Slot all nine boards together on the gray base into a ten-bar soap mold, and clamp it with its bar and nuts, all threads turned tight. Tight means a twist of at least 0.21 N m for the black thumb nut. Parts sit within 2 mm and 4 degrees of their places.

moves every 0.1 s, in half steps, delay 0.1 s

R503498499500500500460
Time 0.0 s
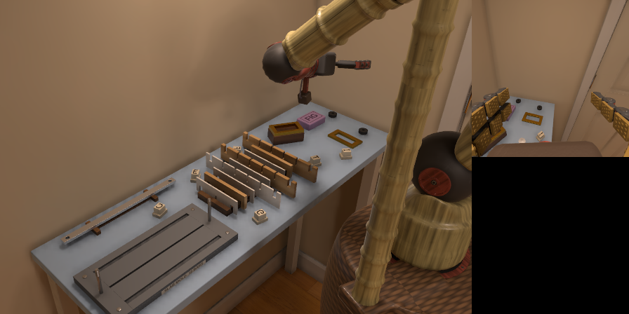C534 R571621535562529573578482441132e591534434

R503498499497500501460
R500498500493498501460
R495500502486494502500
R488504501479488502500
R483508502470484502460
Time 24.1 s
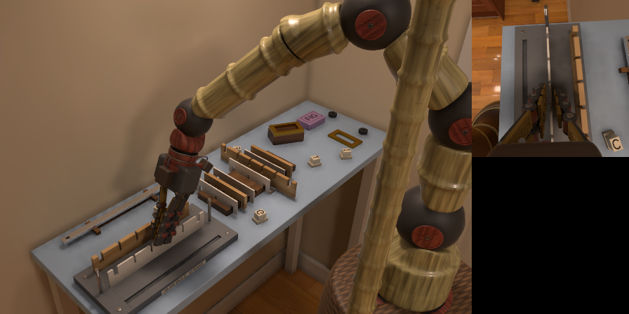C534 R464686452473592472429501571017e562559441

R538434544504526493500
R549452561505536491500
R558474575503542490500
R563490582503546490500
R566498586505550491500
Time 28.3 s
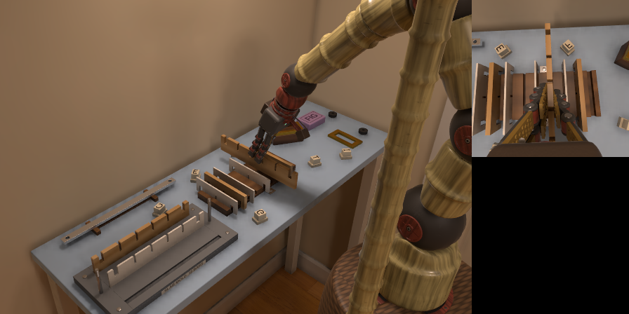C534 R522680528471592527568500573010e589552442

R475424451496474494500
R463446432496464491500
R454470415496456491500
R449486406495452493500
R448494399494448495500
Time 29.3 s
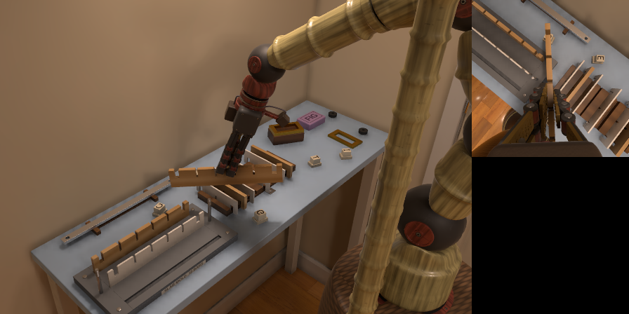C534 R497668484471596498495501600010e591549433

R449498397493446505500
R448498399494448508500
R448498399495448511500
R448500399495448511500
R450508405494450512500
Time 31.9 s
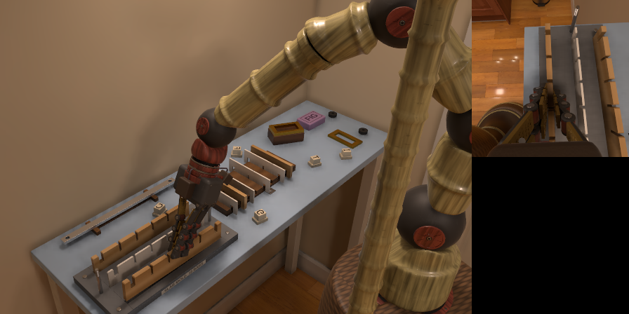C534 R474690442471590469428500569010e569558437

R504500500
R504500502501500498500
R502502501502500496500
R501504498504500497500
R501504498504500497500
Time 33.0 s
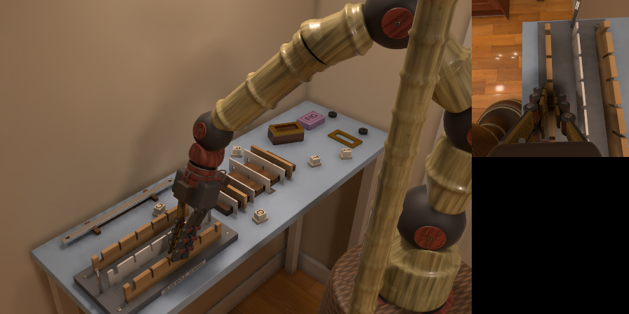C534 R474692442473592471428500569010e567558437

hold
hold
hold
hold
hold
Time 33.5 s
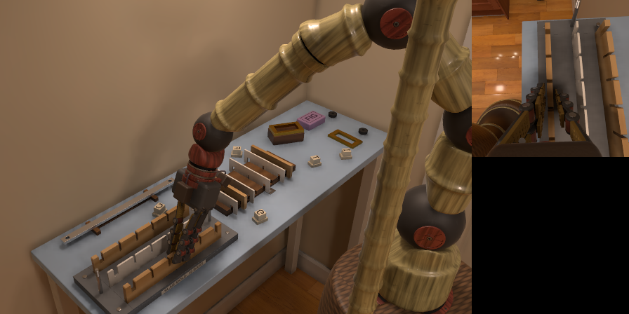C534 R474692442473592471428500569019e567558437

hold
R503482499
R505466503501502498500
R512446515502512496500
R520438531503524495500
R527442548502536492500
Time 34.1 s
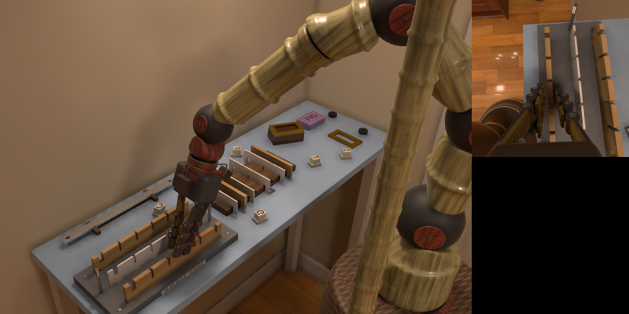C534 R475685444473592473432501573019e574554436

R532458559504544488500
R533478567504550488500
R535492567505552491500
R538498567505552491500
R537498568504552493500
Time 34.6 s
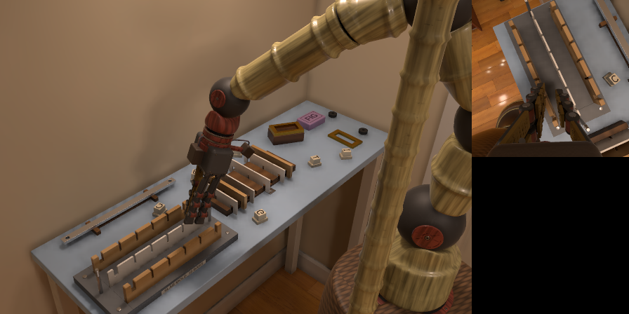C534 R484678460472595487468503595019e582551435

R537498568505552496500
R537498568505552498500
R537498568505552498500
R537498568504552500500
R535498567505554503500
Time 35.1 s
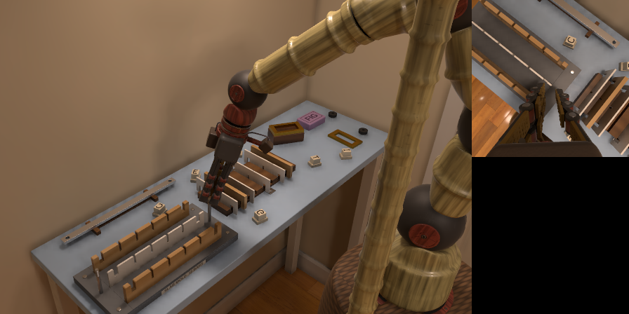C534 R493677478473596503514501599019e587550434

R538500567506554505500
R538506567506552505500
R538516567505550507500
R532534561505546507500
R526548549504538506500
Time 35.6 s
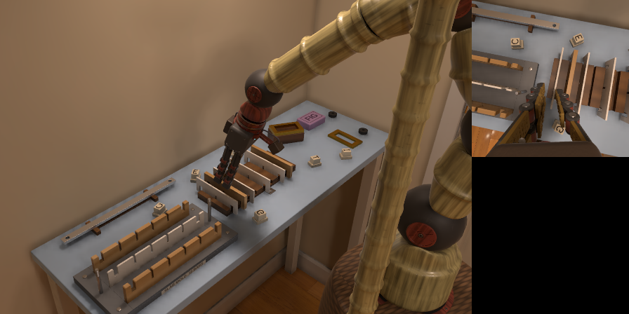C534 R502680496472594519557500582019e587550435

R518554530503524504500
R511548514503512504500
R507536504
R504520500
R503508499
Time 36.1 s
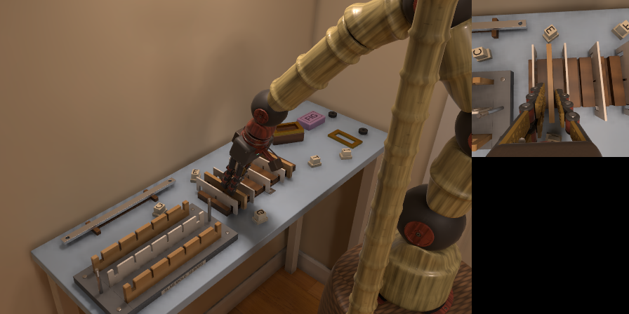C534 R505692501473593525569501572019e582553440

hold
hold
hold
R503496499500500500481
hold
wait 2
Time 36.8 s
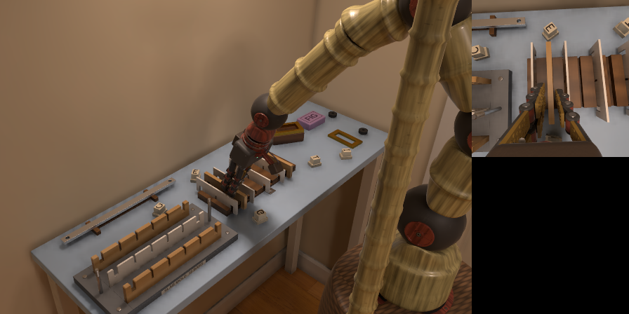C534 R505693501473593525569500572017e582553440

hold
hold
hold
hold
R503490499
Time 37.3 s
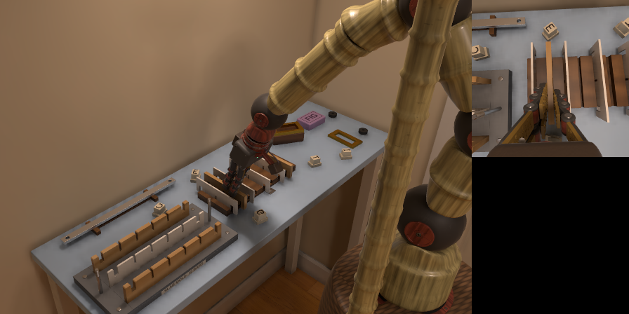C534 R504693501473593525569500572009e581553440

R504480500
R503456499
R502430496
R492414485
R481414468
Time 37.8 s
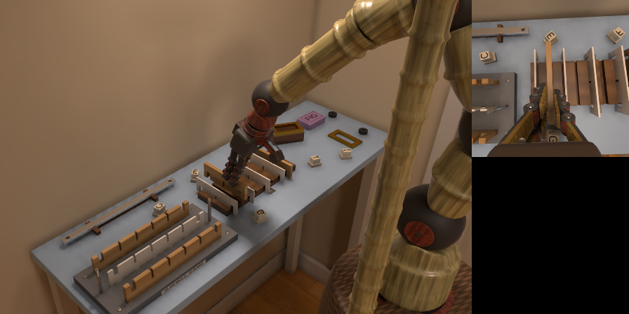C534 R504680500473593525569500572009e589550435

R466430449
R450454431
R441476418
R437490412
R438496407499500502500
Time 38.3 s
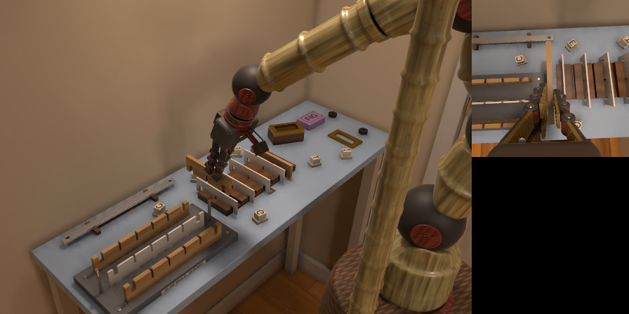C534 R491670483474593526569499572009e590549431

R436498406
R436498406
R436498406
R436498406
R436498406
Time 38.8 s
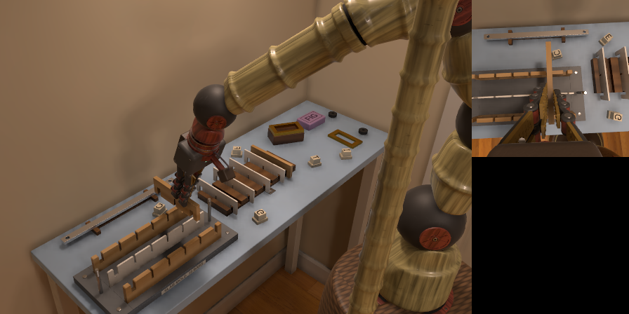C534 R473670458474593526569499572009e580550429

R435498408
R435498408
R437500409
R438504410
R444514417
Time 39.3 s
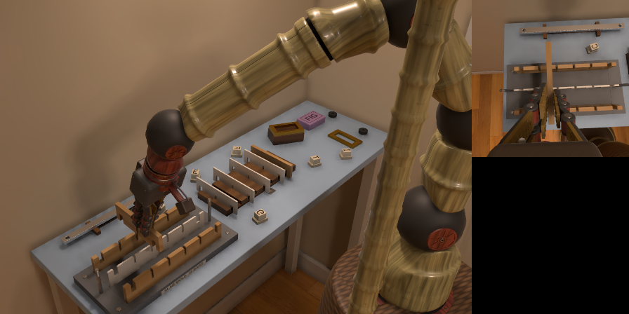C534 R456670435474593526569499572009e565554424

R454526432
R469528455
R487522477
R499512493
hold
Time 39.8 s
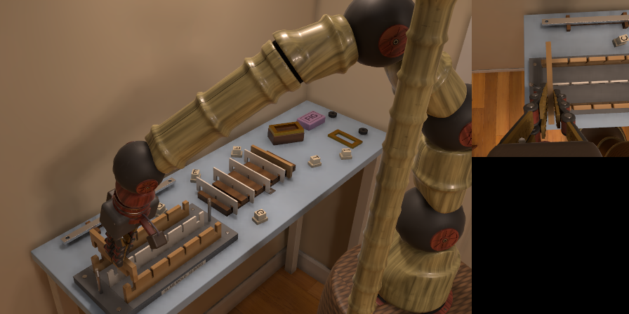C534 R448677424474593526569500572009e556558420

R503498499
hold
hold
R502502496
R502506496
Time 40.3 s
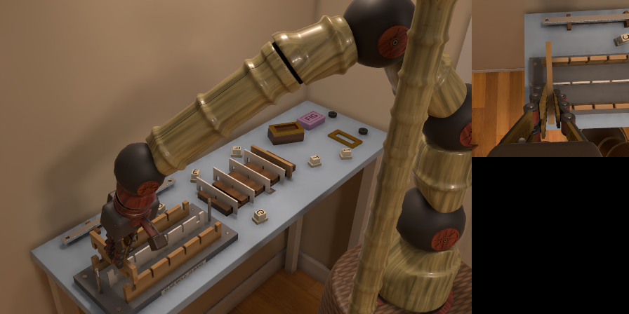C534 R448677424474593525569500572009e556558420

R504510497
R503510499
R503512499
R503516499
R503518499
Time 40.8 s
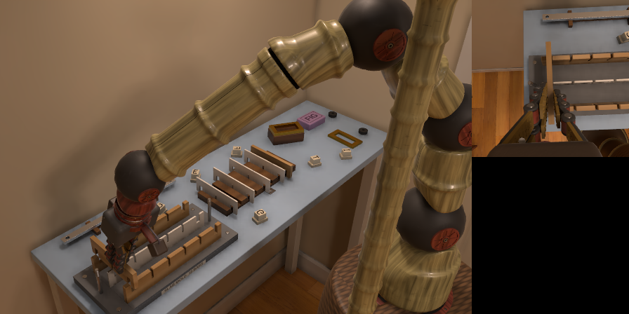C534 R448681424474593525569500572009e554560420

R503518499
R503514499
R503512499
R503512499
R503516499
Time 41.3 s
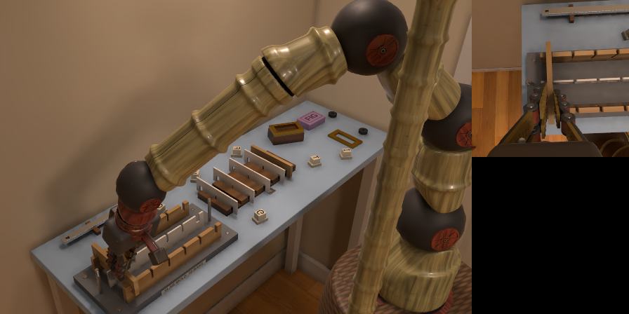C534 R448686424474593525569500572009e552561420

R503514499
R503512499
R503508499
R503506499
hold
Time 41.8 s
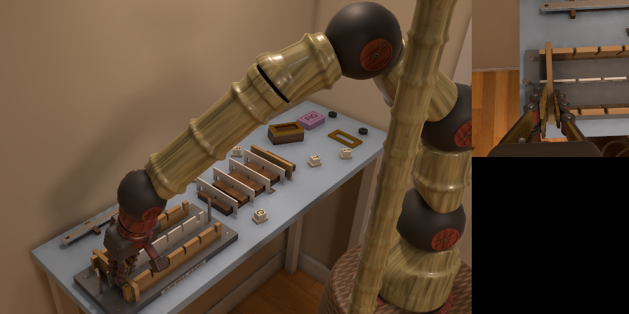C534 R448690424474593525569500572009e550563419

hold
R503498499500500500510
R503498499500498500509
hold
R503498499500500500500
hold
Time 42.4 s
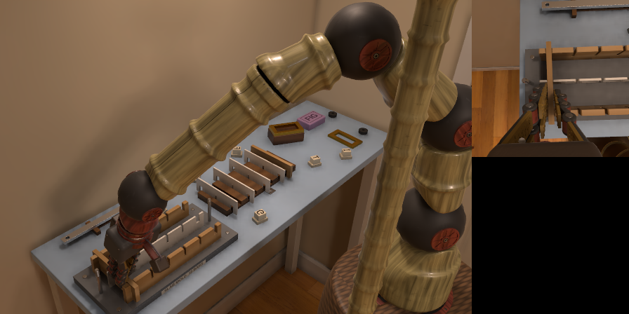C534 R448690424473593525569500573018e550563419

hold
hold
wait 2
R504482500500500500495
R507466504
R513442514
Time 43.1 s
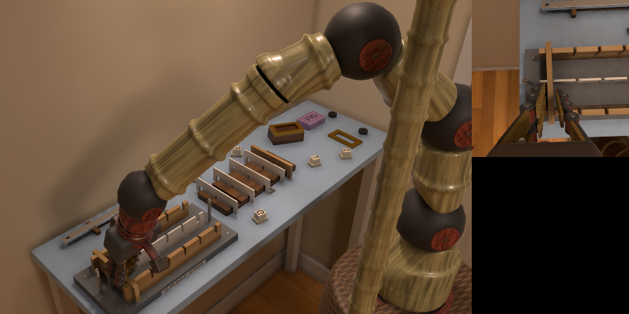C534 R448688424474593525569500573014e552561420

R524430528
R537434551
R550454569
R560476580
R564490585
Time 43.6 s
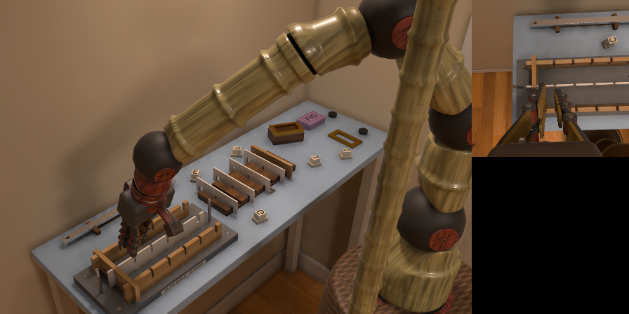C534 R457675436473593525569501573014e566554425

R567498588
R564498589
R566496590
R567496588
R567496588
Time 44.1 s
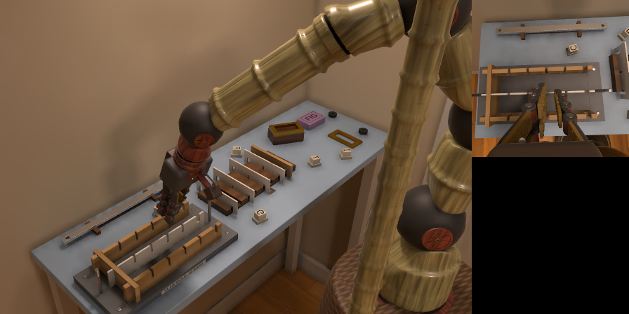C534 R473675460473593524569501573014e580551430

R567498588
R566498590
R564500589501502498500
R563510584
R556526576
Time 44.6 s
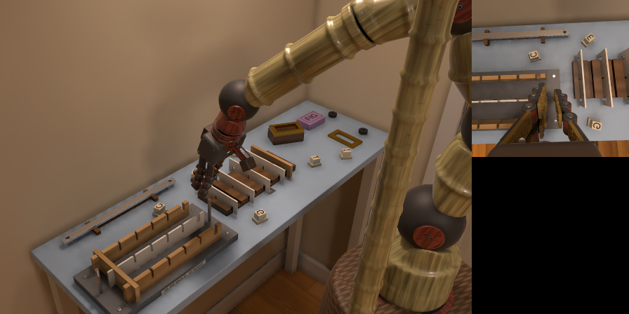C534 R490675483473593524569501572014e587550432

R545544561
R533558544
R521562524
R510552512
R504536502
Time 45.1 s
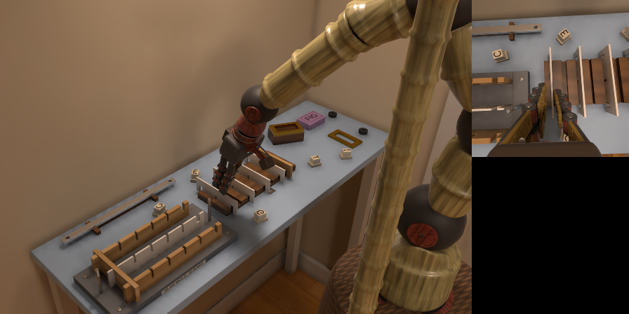C534 R499689496474593524569501572014e581553438

R503520499
hold
R503500499
hold
hold
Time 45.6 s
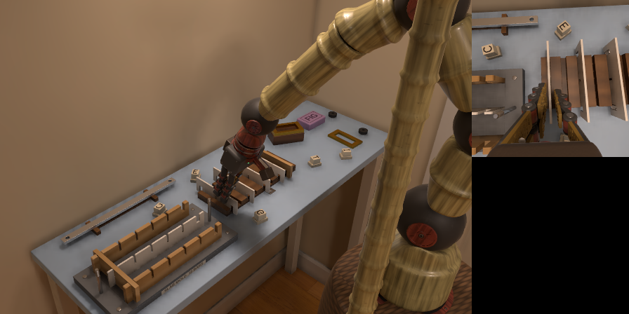C534 R499693496474593525569500572014e579554439

R501496498500500500487
hold
hold
hold
hold
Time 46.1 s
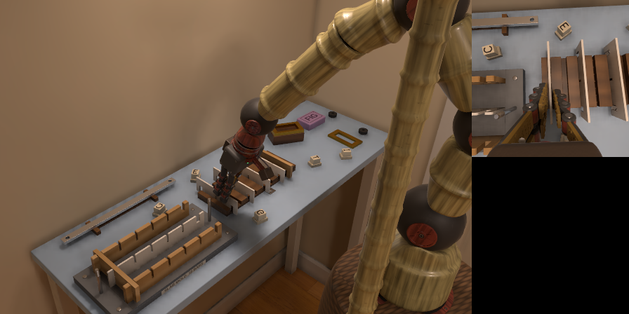C534 R499693496474593525569500572004e579554439

hold
hold
hold
R503496499
R503486499
R503472499
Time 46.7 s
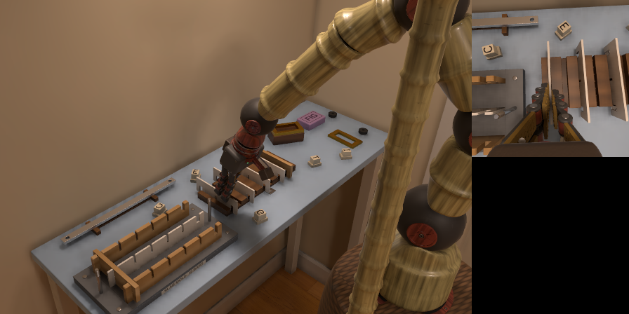C534 R499693496474593525569500572003e580553439

R502446496
R501424494
R491410482
R481414468
R467434450
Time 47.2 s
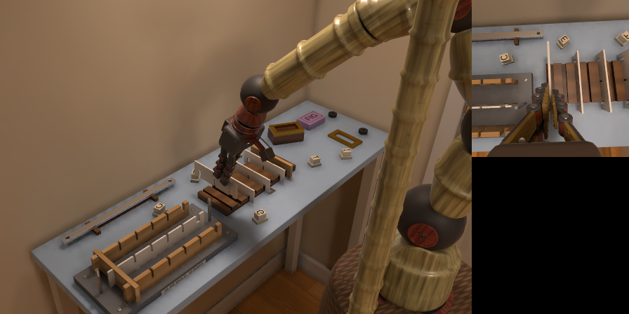C534 R497674492474593525569500572003e590549432

R456454432
R449476420
R444488413
R443498410
R441498409
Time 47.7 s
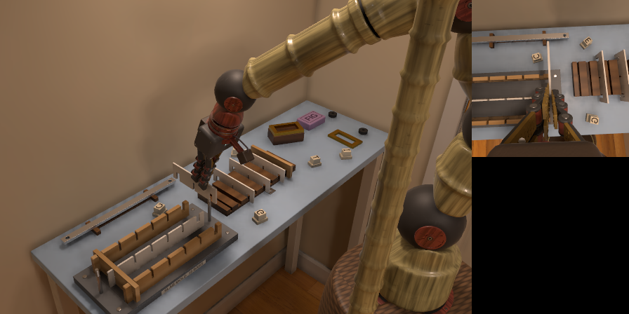C534 R483668472475593526569499572003e587549430

R442498407
R442498407
R443498410
R443500410
R444506413
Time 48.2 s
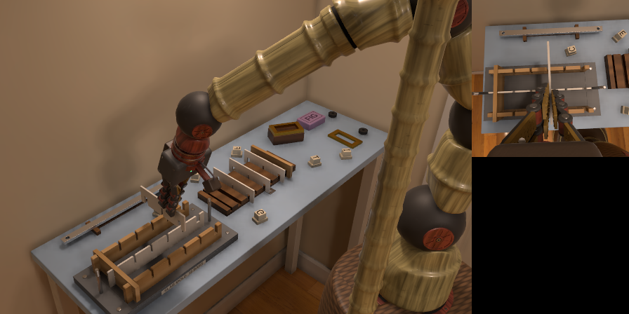C534 R467669448475593526569499572003e576551428

R448514417
R459526432
R471534451
R485530472
R495520488
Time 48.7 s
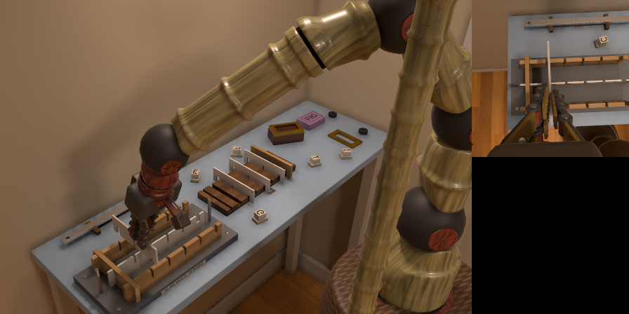C534 R457676433475593525569499572003e564555424

hold
R503500499
hold
hold
R501500498
R500506500
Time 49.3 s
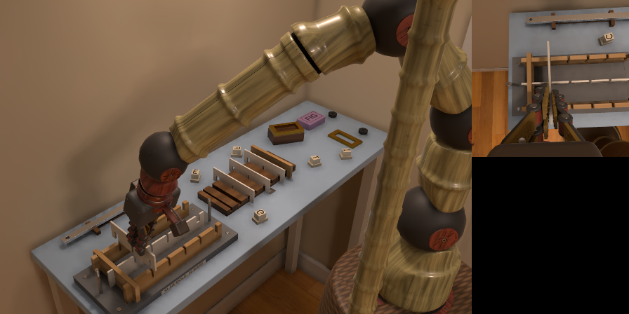C534 R456677432474593525569500572003e563555424

R502510501
R503510499
R504512500
R504516500
R503518499
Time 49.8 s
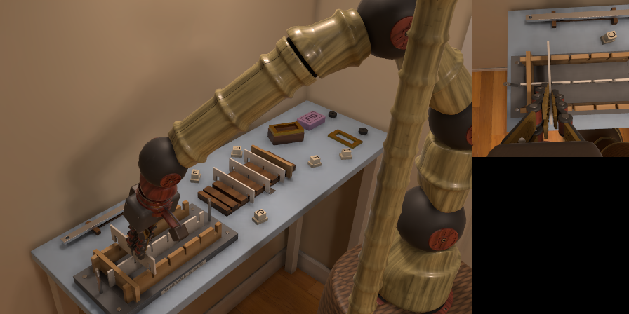C534 R456681433474593525569500572003e561557423

R501518498
R503514499
R503512499
R503512499
R503516499
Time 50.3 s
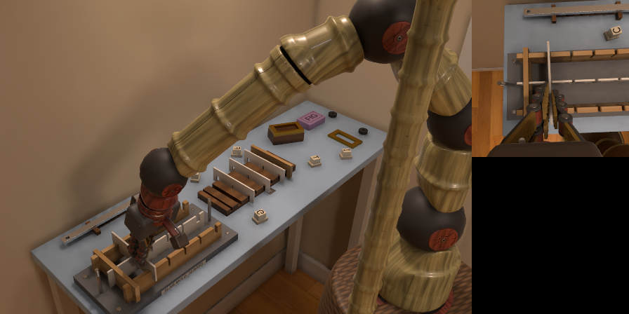C534 R456686433474593525569500572003e558558423

R503516499
R503514499
R503508499
R503504499
hold
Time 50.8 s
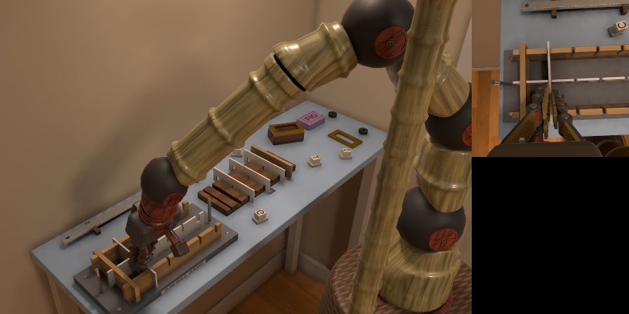C534 R456690433474593525569500572003e556560423

hold
R503498499500500500510
R503498499500500500507
hold
hold
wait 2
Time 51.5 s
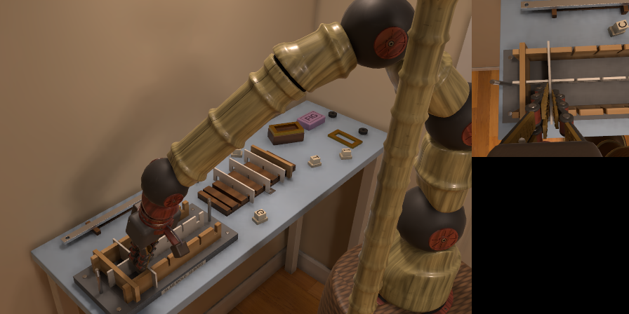C534 R456691433474593525569500572012e556560423

hold
hold
hold
hold
R503494499
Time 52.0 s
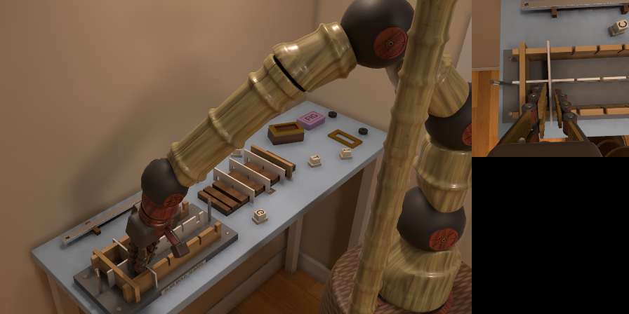C534 R456691433474593525569500572013e556560423

R503482499
R505466503
R516446517
R528434533
R544444554
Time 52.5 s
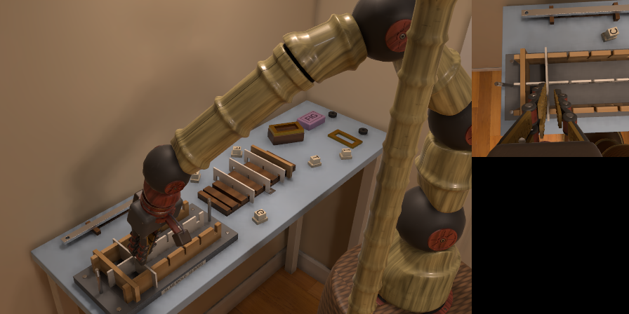C534 R459681436474593525569500572013e563556425

R555462573
R563482584
R565492587
R567498588
R568498591
